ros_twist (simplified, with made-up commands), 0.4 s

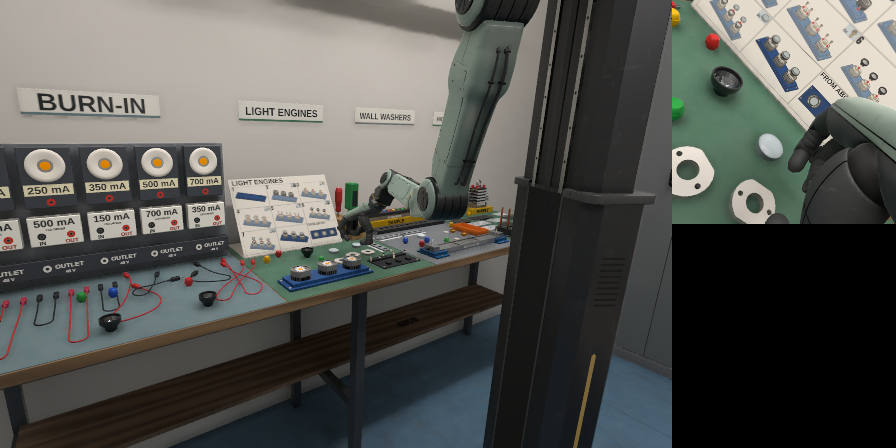R 253 -548 845, 2 -2 -100, 74 -67 3, 28, tips 22 23 128, 22 89 130, 8 52 90, -13 48 80. Base. Camera 400 723 1233, -6 -97 -24, -100 6 2

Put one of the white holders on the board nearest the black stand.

twist: {linear: {x: 0.009, y: 0.008, z: -0.053}, angular: {x: 0.00, y: 0.00, z: 0.00}}
gripper: {position: 0.029}
thumb: {thumb_x: 0.000, thumb_y: 0.000, thumb_z: 0.000}
index: {index_x: 0.000, index_y: 0.000, index_z: 0.000}
middle: {middle_x: 0.000, middle_y: 0.000, middle_z: 0.000}
ring: {ring_x: 0.000, ring_y: 0.000, ring_z: 0.000}
cmd_vel: {linear: {x: 0.000, y: 0.000}, angular: {z: 0.000}}
